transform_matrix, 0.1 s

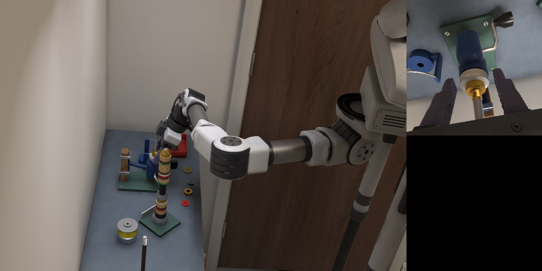R 783 -129 119, 41 8 -91, -18 98 1, 49. Camera 544 1287 1189, 6 -82 -56, -98 -14 10
matrix: -0.894 -0.176 0.411 0.783 -0.156 0.984 0.083 -0.129 -0.420 0.011 -0.908 0.119; gripper: 0.049

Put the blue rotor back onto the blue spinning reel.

matrix: -0.894 -0.176 0.412 0.783 -0.155 0.984 0.084 -0.129 -0.420 0.011 -0.908 0.142
